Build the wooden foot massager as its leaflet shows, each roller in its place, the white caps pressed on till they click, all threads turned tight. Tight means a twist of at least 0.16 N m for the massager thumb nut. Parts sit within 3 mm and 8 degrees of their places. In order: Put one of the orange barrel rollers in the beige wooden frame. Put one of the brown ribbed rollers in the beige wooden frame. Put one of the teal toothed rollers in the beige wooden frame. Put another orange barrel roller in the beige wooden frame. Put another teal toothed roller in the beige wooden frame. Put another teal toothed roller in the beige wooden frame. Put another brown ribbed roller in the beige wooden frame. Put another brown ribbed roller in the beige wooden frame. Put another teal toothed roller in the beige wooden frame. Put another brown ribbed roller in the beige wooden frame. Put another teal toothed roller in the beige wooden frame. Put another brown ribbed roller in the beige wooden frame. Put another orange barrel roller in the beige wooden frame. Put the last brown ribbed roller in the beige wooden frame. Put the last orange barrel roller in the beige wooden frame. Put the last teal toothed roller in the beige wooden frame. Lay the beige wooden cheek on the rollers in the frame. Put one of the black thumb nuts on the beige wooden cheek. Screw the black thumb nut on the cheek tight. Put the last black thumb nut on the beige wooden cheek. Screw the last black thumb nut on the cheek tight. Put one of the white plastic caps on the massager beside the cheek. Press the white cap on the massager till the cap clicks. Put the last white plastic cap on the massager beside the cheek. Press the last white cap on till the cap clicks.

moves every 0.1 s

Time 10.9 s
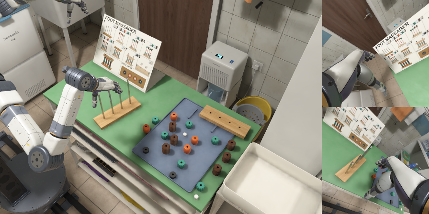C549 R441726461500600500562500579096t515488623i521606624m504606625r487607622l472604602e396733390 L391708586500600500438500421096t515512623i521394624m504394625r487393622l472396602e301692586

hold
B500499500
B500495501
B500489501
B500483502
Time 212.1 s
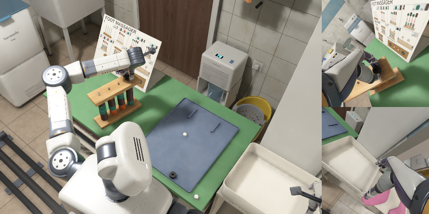C549 R623726348500600500546500589096t515488623i521606624m504606625r487607622l472604602e591733270 L461739507500600500563500422023t515473625i524435626m506434625r490460566l479461560e402693451

L500500500500506500500t500494498i499501499m500501499
L500500499500513500500t500489498i499503499m500502499r500500498l501499498
L500500499500529500500t500487498m500504499r500500497
L499500500499546500500t500491498m500503499l501500497e460507486
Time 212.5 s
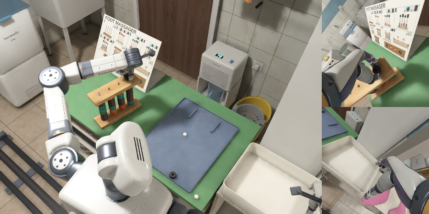C549 R623726348500600500546500589096t515488623i521606624m504606625r487607622l472604602e591733270 L461739507499600500548500412022t516471624i524435626m506433625r490460564l479461558e397694450

L499500500499556500500t500491498i499505499m500504499r500500497l501500497
L499500500500558499500t500490497i499505498m500505498r500500497e459511482
L500501500500557499500t499489497i499506498l500500498
L500500500500555499500r500500497l500500498
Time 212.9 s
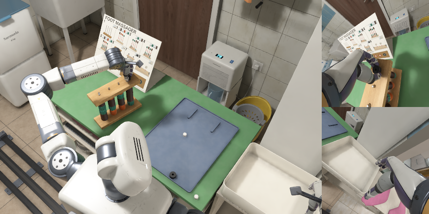C549 R623726348500600500546500589096t515488623i521606624m504606625r487607622l472604602e591733270 L461739507499600499474499404022t516472624i523436625m506434625r490460561l479461555e382698443

L500500501500553499500l500500498
L499500501500551499500r500499497l500499498
L500500501500551499500e504505503
L500500501500551499500
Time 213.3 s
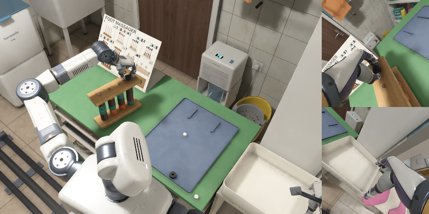C549 R623726348500600500546500589096t515488623i521606624m504606625r487607622l472604602e591733270 L461740506499600500418499443022t515472624i523436625m506434624r490459558l479460553e379702442

L500500501500552499500t500488497i500505499r499499498l500499499e523511515
L500500501499554499500
L501500501499558499500
L501501500499559500500t499489497r500498499l500499499e558498524
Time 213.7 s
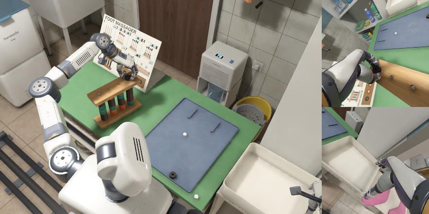C549 R623726348500600500546500589096t515488623i521606624m504606625r487607622l472604602e592733270 L460739507499600500401499511022t516471624i524435625m506434625r490459556l478459552e390706448

L502501500499555500500
L502500499499542500500
L502500499499527500500
L502500499499514500500
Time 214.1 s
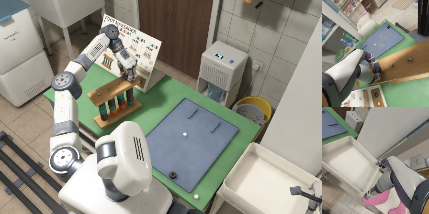C549 R623726348500600500546500589096t515488623i521606624m504606625r487607622l472604602e591733270 L460739507500600500423500564022t516472624i524436625m506434624r490457556l478458551e409704454

hold
hold
L501500499500501501500t499489497i499504499
Lt499495499i500502500m500502500
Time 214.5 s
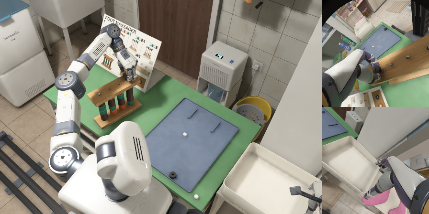C549 R623726348500600500546500589096t515488623i521606624m504606625r487607622l472604602e591733270 L460739507500600500427500568022t516472624i524436625m506434624r490457556l478458551e411704455

L502500499500498500500t500501500i500499500m500499500
L502500500500491500500t500503500i500497500m500497500
L501500500500472500500t500504500i500495500m500495500e464502492
L501500500500454500500i500495500m500497500
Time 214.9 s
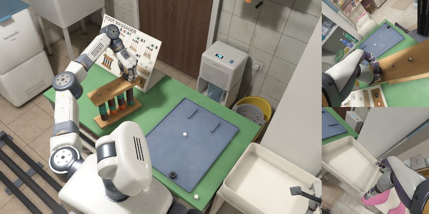C549 R623726348500600500546500589096t515488623i521606624m504606625r487607622l472604602e591733270 L461740507499600501418499557028t516476625i524434625m506432625r490457556l478458551e406704454

L499500499500442500500i500497500
L499499499500440499500i500497500r500501502l500501501e443499478
L500500500500442499500m500499501r500502506l501502505
L501499500500446499500r500501504l500501504
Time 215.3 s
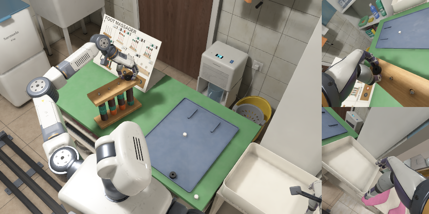C549 R623726348500600500546500589096t515488623i521606624m504606625r487607622l472604602e591732270 L460739507499600500402499482032t516477625i524429626m506430625r490458558l478459552e384704445

L501500500501448499500r500503504l501502506e476493485
L501500500501449499500r500502504
L501500500501450499500
L501500500500449500500l500500502e506488502
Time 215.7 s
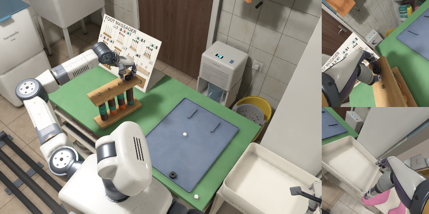C549 R623726348500600500546500589096t515488623i521606624m504606625r487607622l472604602e591733270 L460740507500600500435499424033t516477625i524429626m506429626r490461564l479461558e378702441

L501500501500447500500r500500502
L501500501500445500500
L501500501500442500500r500499501
L500500500500440501500r500499501e544487519
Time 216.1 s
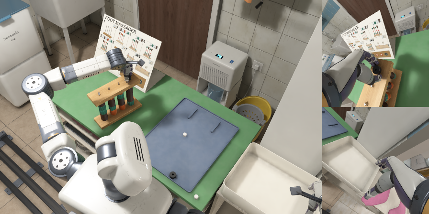C549 R623726348500600500546500589096t515488623i521606624m504606625r487607622l472604602e591733270 L461739507501600500502500400033t516477625i524429626m506429626r490461565l478461559e386697445

L500500501500441501500
L500500500500454501500
L500500499499469501500e528494508
L499501499499485501500
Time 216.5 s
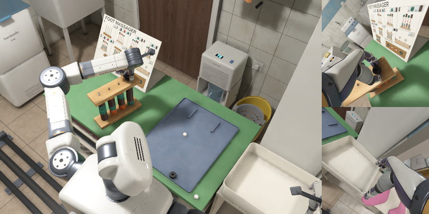C549 R623726348500600500546500589096t515488623i521606624m504606625r487607622l472604602e591733270 L461739507501600501561500421033t516477625i524429626m506429626r490460566l478461559e400694451

L499500500499494501500
hold
hold
hold
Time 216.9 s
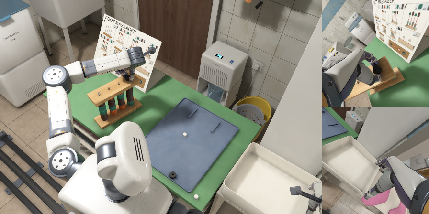C549 R623726348500600500546500589096t515488623i521606624m504606625r487607622l472604602e591733270 L461739507500600500565500424033t516477625i524429626m506429626r490460566l478461559e402693451

L501500500500501500500t499494500i500506500m500506500
hold
L500500500500502500500i500506500m500506500
Lt500499500i499506500m500501500
